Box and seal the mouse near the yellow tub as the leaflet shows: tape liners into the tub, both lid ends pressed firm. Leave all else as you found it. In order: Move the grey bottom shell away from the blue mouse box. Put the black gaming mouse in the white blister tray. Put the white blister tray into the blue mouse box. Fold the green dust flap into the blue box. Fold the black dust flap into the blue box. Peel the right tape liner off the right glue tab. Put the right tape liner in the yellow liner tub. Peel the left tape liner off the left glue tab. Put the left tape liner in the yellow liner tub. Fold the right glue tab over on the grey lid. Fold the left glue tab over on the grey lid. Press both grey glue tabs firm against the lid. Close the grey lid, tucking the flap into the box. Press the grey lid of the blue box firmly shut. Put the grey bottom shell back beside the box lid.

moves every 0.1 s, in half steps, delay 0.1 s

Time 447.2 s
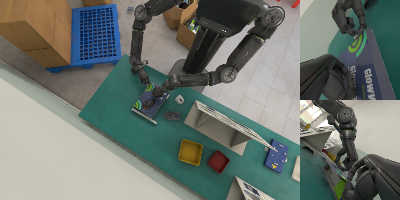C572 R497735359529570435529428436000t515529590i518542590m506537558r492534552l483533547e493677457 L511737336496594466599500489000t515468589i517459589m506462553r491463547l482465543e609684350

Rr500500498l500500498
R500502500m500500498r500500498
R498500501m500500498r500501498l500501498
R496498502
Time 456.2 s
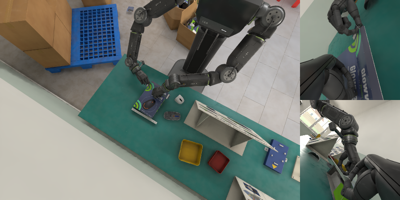C572 R497734359540570441539429442000t518531591i516542590m505538553r492536547l482535543e492676450 L511737336496594466599501489000t515468589i517459589m506462553r491463547l482465543e609684350

R475504512
R472502516t498517488
R471494518
R472488520i504483487
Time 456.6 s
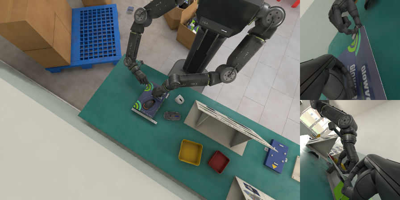C572 R495734359540570441539428442000t518533591i516544592m505538553r492536547l482535543e492676449 L511737336496594466599501489000t515467589i516459589m506462553r491463547l482465543e609684351

R477488517
Rt500516488i505480483
Rt502513492i503488491
Rm500500501r500500501
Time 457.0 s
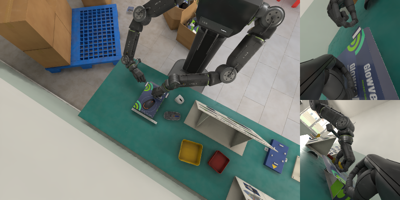C572 R491732363539570441539429442000t515535590i516541591m505538553r492536547l482535543e491674451 L511737336496594466599500489000t515467589i517459589m506462553r491463547l482465543e609684350

Rt502513491l500500501
Rt502515490i503486489
Rt502516489
L502500499500500500500
Rt502515490
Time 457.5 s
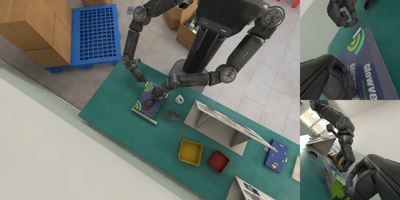C572 R491732362540570441539429442000t515535590i516542591m505537553r492536548l481535544e491674451 L511737336496594466599501489000t515467589i517459589m506462553r491463547l482465543e609684350

Ri503487489r500500499l500500499
Rt502514489
hold
R504498503t502510491i503491491m500501498r499501499l500501499
R504496505t501505495i502495495r499501498l500501498
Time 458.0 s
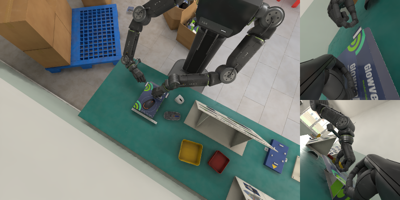C572 R491732362540570441539429442000t515535590i516542591m505538553r492536547l481535543e491674451 L510736336496594466599500489000t515467589i516459590m506462553r491463547l482465543e609684350

R506494508t500499499i501501499m500501498
Rt500497500i501502500m500499500r500500501l501500501
Rt500498500i501502500m500499503r500499503l501499503
Rt500500499i501500500m500499504r500499503l501499503
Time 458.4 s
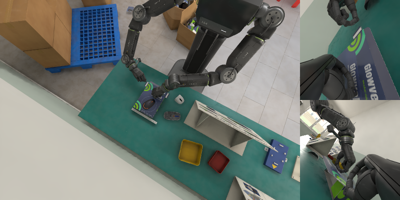C572 R491732363539570441539429442000t515533589i517544590m505538551r491537546l481536541e491674453 L510736336496594466599500489000t515467589i516459590m506462553r491463547l482465543e609684350

Rt501508496i501493495m500499504r500499503l501499503
Rt502514492i502487491m500500501r500500501l500499501
Rt500497502i500503502m500500507r500498507l500498506 Lt501493497i501506497l500500499
Rt500499502i500502502m500500507 Lt500499500i500501500m500500499r500500499
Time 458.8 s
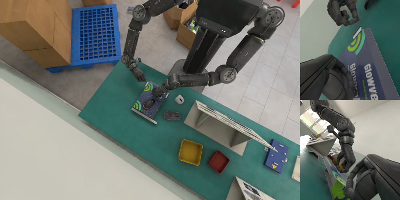C572 R491732363540570441539429442000t514534588i516543590m505537556r491535550l482534545e491674453 L510736336496594466599500489000t515467589i516459590m506462553r491463547l482465543e609684350

Lt500499500m500501501r500501501l500501501
R503498501r500500501 Lt499500500m500501502r500501502l501501502
Rt500502501i500499500 Lt500497499i500502499m500501504r500501503l501501503
Rt500501499i500498499 Lt501494497i501505497m500500502l501500501
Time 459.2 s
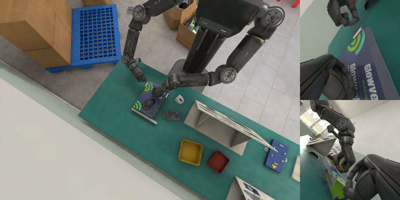C572 R491732363540570441539429442000t514533590i516545592m505537562r491534556l482532550e491674453 L510736336496594466599500489000t514468589i516459590m506463554r491465548l482466544e609684350

Rt502508495i502491494m500500497r500500498l501501498 Lt501492497i501507497m500499500r500500499
R503498501t502514490i503486489r500500497 Lm500499498r500499498l500499498
Rt502512493i503489492m500500497l501501498
Rt501506496i501494496m500500497r500500498l501500498 Li501506496m500500498
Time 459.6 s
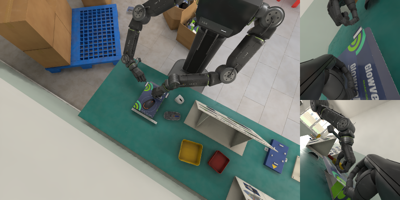C572 R491732363540570441539429442000t515535589i516543590m505537560r491534553l482533548e491674453 L510736336496594466599500489000t515467590i517459590m506462554r491464548l482465544e609684350

Rt501502499i501498499r500500498l500500499 Lt501492496r500500499
Rt500500501i499501503m500499500l500500499
Rt501492508i498511510m499498512
Rt498473516i499532516m499509533r500500501
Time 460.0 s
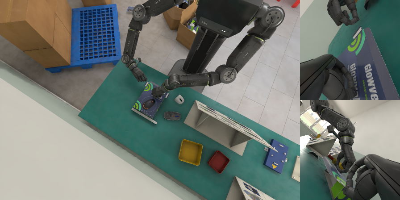C572 R491732363540570441539429442000t515534589i517543591m505537558r492534552l482533547e491674453 L510736336496594466599500489000t514467590i516459590m506462553r491464547l482465543e609684350

Rt497461513i503539510m499535544r500500502l500500501 Lt501493496
Rt499464504i504532500m501552532l500500502
Rt499481498i503516497m501543513r500500502l500500502 Li501505496
Rt500491498r500500502 Lt501494496
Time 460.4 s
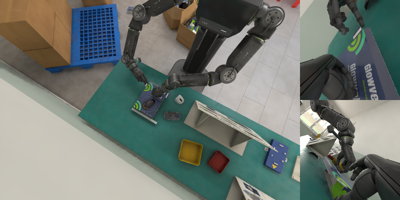C572 R491732363540570441539429442064t513498605i518583606m504567604r492533553l482533548e491674453 L510736336496594466599500489000t514467589i516459590m506462553r491464547l482465543e609684350

Rm500508499l500500501
Li501505497
Rm500501500 Lt500498499i500502499m500499498r500499499l500499499
Rt500502500i500496501m500499500l501499501 Lt500501501i500499501m499500500r500499500l500500499
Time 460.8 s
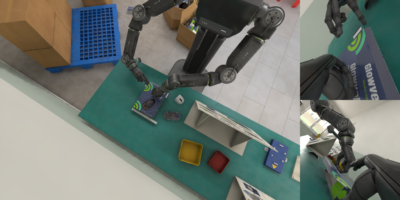C572 R491732363540570441539429442080t513489603i519590604m505589605r492533555l482533549e491674453 L510736336496594466599500489000t515468589i517459589m506462553r491464547l482465543e609684350

R505500497498496501500t500507501i500491501m500493500 Lm500501502r500501502l501501501
R509500496497492504500t500512502i500486501m500488500 L503506501m500501504r500501503l501502503
R514502493496486506500t500514501i501488500m500488500 L503508501t500497499i500501500m500501504r500501503
R516502492496484506500i501489500m500488500 L503510501t501494497i501505498m500500502r500500501l500500501
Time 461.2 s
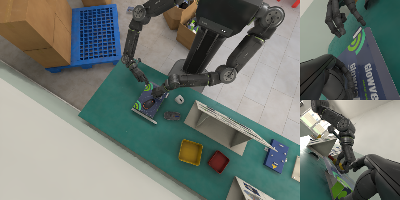C572 R492732363540570441541429443073t513495604i519579605m505583605r492533555l482532550e491674452 L510736336496594466599500489000t514469589i517459589m505463554r492465549l482466544e609684350

R515504490496484506500t500506500i500489500m500488500 Lt501493497m500500499r500500499l500499499
R513504489496484506500t500506500i500488500m500488500 Lt501493497i501506498r500499498
R513502489496484506500t500510500i500488500m500488500 Lm500500498l500499499
R515502490497484508500t500510500i500489500m500488500 Lt501493497m500499498r500499498l500500499
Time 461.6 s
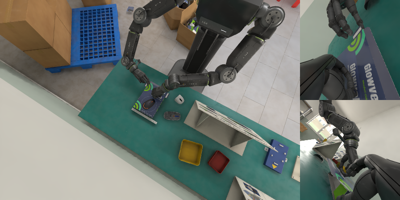C572 R494733362543570443548429449046t513507605i520565606m505567605r492533555l482532550e492675448 L510736336496594466599501489000t514468589i517459589m505463555r492464549l482465544e609684350

R513502494498488505500t500510500i500494500m500495500 Lt501492497i501506497l500500499
Rt500511500i500496500m500495500
Rt500504499i500496499m500497499
R502498499t500501500i500499500m500499500
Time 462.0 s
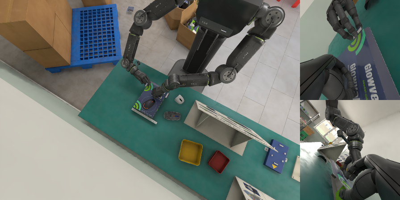C572 R496733361545571446554430454021t513521605i520554606m505556605r492533555l482532550e493675444 L510736336496594466599501489000t514468589i517460589m505462553r492463547l482465543e608684350

Rt500502500m501500500 Lt501495499i501503499m500500498r500500499l500499499
Rt501512497i499496498m500495498r500501499l500501499 Lt500499500i500500501m500500499r499500500l500499500
Rt500503500i500501500m500498500r500500501l500501500 Lm500501502r500501502l501501501
Rt500506498i500498499m500498499r500501500 Lm500501504r500501503l501501503
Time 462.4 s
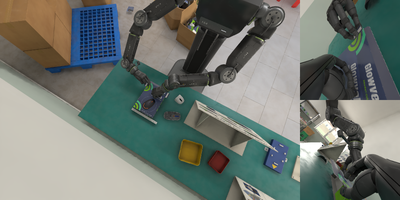C572 R496733360545571446554430454016t513525604i520552605m505554605r492534555l482533550e493675444 L510736336496594466599501489000t515468589i518460589m505462552r491464547l481464542e608684350

Rt501511497i499495499m500496499r500500498l500500498 Lm500501504l501501503
Rt499498501i500502501m500501501r500500501l500499500 Lt501496499i500502500m500500503r500501502
Rt499494502r500500501 Lt501493498i501504498m500500501
Rt499493502r500500501l500500501 Lt501492497i501505497m500499498r500500499l500500499
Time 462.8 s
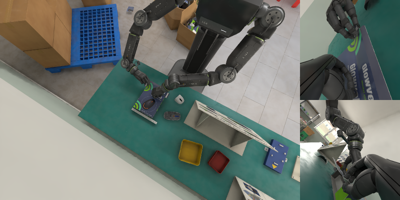C572 R496733361545571446554430454007t513530603i519550604m505551604r492534554l482533549e493675444 L510736336496594466599500489000t514469589i517460589m505463556r492465550l482466545e608684350

Rt500497500 Lt501491497i501506497m500500498r500499498l500500498
Rt501500500 Lm500500498
Rt500501500 Lm500500498r500499498l500499499
Ll500499499
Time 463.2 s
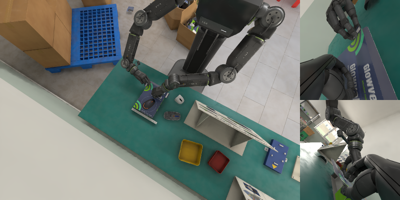C572 R496733360545571446554430454016t513524605i520554606m505553605r492534555l482533550e493675444 L510736336496594466599501489000t514468589i517459590m505463554r492464549l482466544e608684351

Lm500499499
hold
hold
R498498501t500504500i500496500m500496500
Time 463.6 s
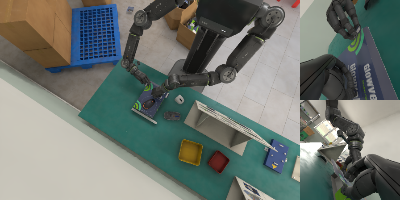C572 R496733360545571446554430454016t513525605i520554606m505553605r492534555l482533550e493675444 L510736336496594466599501489000t514468589i517459590m505462553r492464547l482465543e608684350

R496496502t501509498i499495499m500496499 Lt501494498i500504498m500500499r500499499l500500499
R494494501t502519493i499490496m500491496r500500498l500500498 Lt501498500i500501500r500500499
R492494502t503524490i498488496m499490495l501500498 Lt501499500m500501502r500501501l501501501
Rt499497501i501501501m500502501r500500501l500500501 Lt501497500i500502500m500501504r500501503l501501503
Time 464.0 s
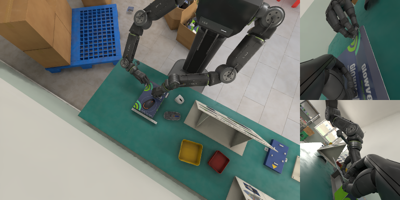C572 R495733361545571446554430454002t514532603i519549604m505546603r492534554l482533549e492675444 L510736336496594466599501489000t514468589i517459590m505462552r492464547l481465542e609684350

Rt499501500i500498500m500504503r500500501l500500501 Lt501493498i501505498
R501496502501498502500t498505498i500496498m500502501r500500498l500500499 Lt501492497i501506497m500499500r499500500l500499500
Rt499505498i499497498m500499499 Lm500499498
Rt499504499i500498500m500499500l501500498 Lr500499498
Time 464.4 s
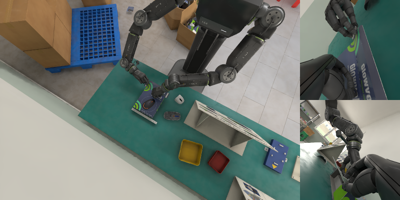C572 R494732361545571446554430454003t514532604i520548604m505547603r492534553l482533548e492675443 L510736336496594466599501489000t514468589i517459590m506462554r491464549l482465544e608684351

Rt499502499r500500498l501501498 Ll500500499
Rt499507498i500496499m500498500 Lm500500499
Rt500515494i499494497m500495497r500501498l500500498 Lr500500499
Rt501519492i498492497m500494497r500500498l500500498
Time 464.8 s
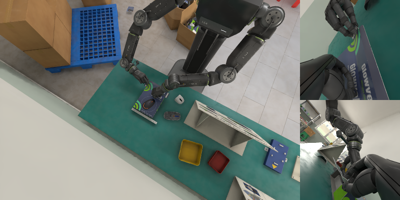C572 R494732361545571446555430454001t514532604i520548605m505544603r492534551l482534546e492675443 L510736336496594466599501489000t514468589i517459590m506462553r492464547l482465543e608684350

Rr500500498
R502498499i498490496r500501498l500501498
Rm500498499
Rr500501499 Lt501497500i500502500m500499498r500499498l500499499
Rr499501499l500501499 Lt501498500i500501500m500500501r500500501l501500500
